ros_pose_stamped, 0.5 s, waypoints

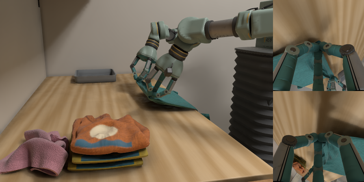R 664 -129 70, 43 25 -87, -87 38 -32, 1, tips 0 -9 143, 6 3 142, -8 4 143. L 663 130 68, 44 -25 -86, 89 22 39, 0, tips 0 9 144, 5 -3 141, -6 -4 143. Base. Camera 871 954 289, -17 -95 -24, -98 18 0
right_pose: {position: {x: 0.6644, y: -0.1295, z: 0.0696}, orientation: {x: -0.554, y: 0.791, z: -0.022, w: 0.259}}
right_gripper: {position: 0.0005}
right_thumb: {thumb_x: 0.0000, thumb_y: -0.0092, thumb_z: 0.1433}
right_index: {index_x: 0.0059, index_y: 0.0027, index_z: 0.1423}
right_middle: {middle_x: -0.0083, middle_y: 0.0037, middle_z: 0.1426}
left_pose: {position: {x: 0.6629, y: 0.1302, z: 0.0683}, orientation: {x: 0.621, y: 0.739, z: 0.047, w: 0.256}}
left_gripper: {position: 0.0000}
left_thumb: {thumb_x: 0.0000, thumb_y: 0.0091, thumb_z: 0.1437}
left_index: {index_x: 0.0045, index_y: -0.0031, index_z: 0.1414}
left_middle: {middle_x: -0.0056, middle_y: -0.0044, middle_z: 0.1425}
base: {forward: 0.0000, left: 0.0000, turn_left: 0.000}

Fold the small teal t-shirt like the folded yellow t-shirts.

right_pose: {position: {x: 0.6639, y: -0.1293, z: 0.0700}, orientation: {x: -0.554, y: 0.791, z: -0.022, w: 0.259}}
right_gripper: {position: 0.0149}
right_thumb: {thumb_x: 0.0000, thumb_y: 0.0097, thumb_z: 0.1312}
right_index: {index_x: -0.0166, index_y: -0.0099, index_z: 0.1236}
right_middle: {middle_x: 0.0158, middle_y: -0.0093, middle_z: 0.1236}
left_pose: {position: {x: 0.6622, y: 0.1310, z: 0.0685}, orientation: {x: 0.621, y: 0.739, z: 0.047, w: 0.256}}
left_gripper: {position: 0.0159}
left_thumb: {thumb_x: 0.0000, thumb_y: -0.0108, thumb_z: 0.1308}
left_index: {index_x: -0.0162, index_y: 0.0091, index_z: 0.1240}
left_middle: {middle_x: 0.0164, middle_y: 0.0095, middle_z: 0.1236}
base: {forward: 0.0295, left: -0.0009, turn_left: 0.000}
